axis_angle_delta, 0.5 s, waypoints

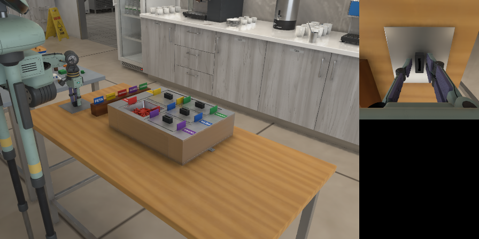R 541 277 32, 0 0 -100, -1 100 0, 34. Base. Camera -286 -1261 750, 66 61 -44, 68 -73 2

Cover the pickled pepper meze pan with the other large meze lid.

position: 0.0 0.0 -0.3; rotation: -0.02 -0.10 0.99 0.2; gripper: 0.0
